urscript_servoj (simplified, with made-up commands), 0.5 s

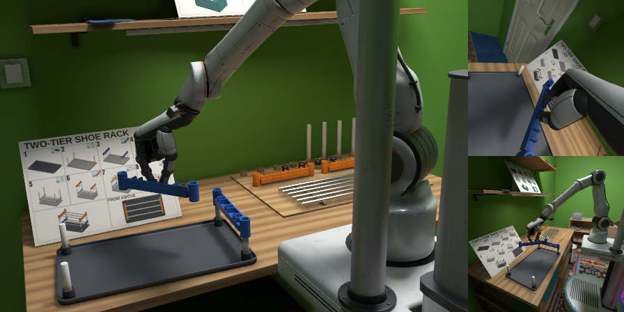R joints -27 12 117 27 16 -42, 570 317 198, 4 4 -100, 79 61 5, 7, tips 21 47 176, 22 86 178, 10 64 89, -15 61 80, -31 59 72. Torso joints 544. Base. Camera -587 606 602, 88 -38 -29, -41 -91 -4
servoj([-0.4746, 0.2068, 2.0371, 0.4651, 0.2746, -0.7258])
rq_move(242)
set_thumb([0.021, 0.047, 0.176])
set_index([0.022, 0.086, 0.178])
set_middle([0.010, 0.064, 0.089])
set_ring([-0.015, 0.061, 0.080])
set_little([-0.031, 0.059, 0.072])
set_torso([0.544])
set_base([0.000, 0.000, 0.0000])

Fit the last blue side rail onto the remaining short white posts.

servoj([-0.6183, 0.2180, 2.0201, -0.3389, 0.2440, 0.2930])
rq_move(255)
set_thumb([0.021, 0.061, 0.172])
set_index([0.025, 0.072, 0.173])
set_middle([0.009, 0.064, 0.089])
set_ring([-0.015, 0.061, 0.079])
set_base([0.000, 0.000, 0.0002])
